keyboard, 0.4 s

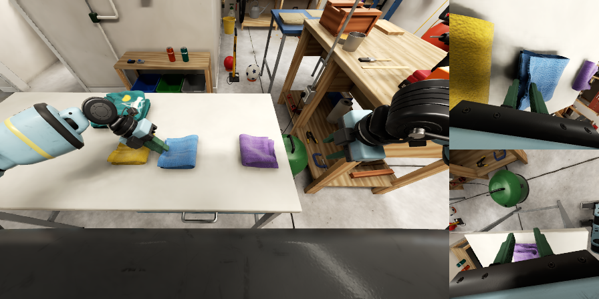R 307 354 252, 0 94 33, 0 33 -94, 39. L -226 445 315, 51 86 1, 86 -51 1, 22. Base. Head 0 55. Camera 1304, 0 82 57, 100 0 0

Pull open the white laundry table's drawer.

L> a29 r7 s2 j13
